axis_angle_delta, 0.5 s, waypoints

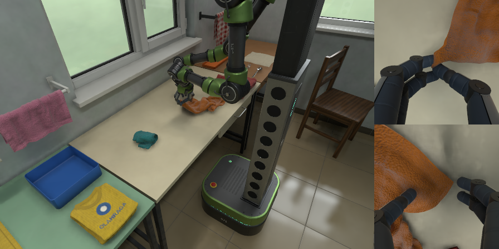R 477 -39 179, 1 -1 -100, 94 -35 1, 59, tips 0 -39 145, 12 37 147, -12 38 147. L 400 137 255, 31 0 -95, -71 -67 -23, 0, tips 0 3 141, 12 -8 145, -12 -2 143. Base. Camera -282 1031 979, 46 -64 -62, -82 -57 -3

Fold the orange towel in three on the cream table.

right position: -0.1 0.0 -1.6; rotation: 0.28 0.95 0.16 0.7; gripper: 5.7; thumb: 0.0 0.0 0.0; index: 0.0 0.0 0.0; middle: 0.0 0.0 0.0
left position: 0.0 0.0 0.0; thumb: 0.0 -1.6 -1.0; index: 0.0 1.8 -0.9; middle: 0.0 1.1 -0.6
base: 0.0 0.0 0.0
